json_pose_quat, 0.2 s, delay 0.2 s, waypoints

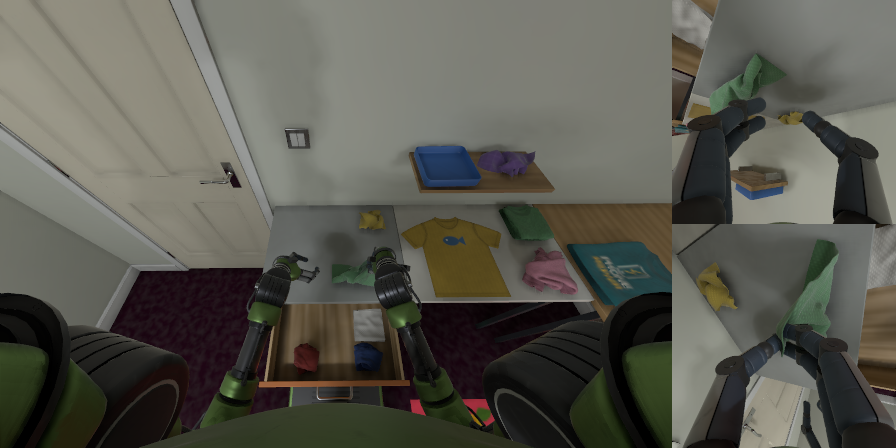R 448 -130 979, 43 11 -89, -89 18 -41, 0, tips 0 -7 146, 12 4 147, -12 3 147. L 445 96 949, 42 -51 -75, 78 63 0, 40, tips 0 29 145, 12 -28 146, -12 -28 147. Base. Head 0 55. Camera 103 0 1700, 57 0 -82, 0 -100 0
{"right": {"position": [0.448, -0.130, 0.979], "rotation": [0.207, -0.633, 0.739, -0.102], "gripper": 0.000, "thumb": [0.000, -0.007, 0.146], "index": [0.012, 0.004, 0.147], "middle": [-0.012, 0.003, 0.147]}, "left": {"position": [0.445, 0.096, 0.949], "rotation": [0.317, 0.403, 0.846, -0.149], "gripper": 0.040, "thumb": [0.000, 0.029, 0.145], "index": [0.012, -0.028, 0.146], "middle": [-0.012, -0.028, 0.147]}, "base": [0.000, 0.000, 0.000], "head": [-0.001, 0.959]}

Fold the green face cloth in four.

{"right": {"position": [0.483, -0.116, 1.024], "rotation": [0.185, -0.643, 0.740, -0.070], "thumb": [0.000, 0.006, 0.140], "index": [0.012, -0.007, 0.142], "middle": [-0.012, -0.007, 0.142]}, "left": {"position": [0.415, 0.095, 0.937], "rotation": [0.403, 0.364, 0.821, -0.176], "thumb": [0.000, 0.029, 0.146], "index": [0.012, -0.027, 0.146], "middle": [-0.012, -0.027, 0.147]}}
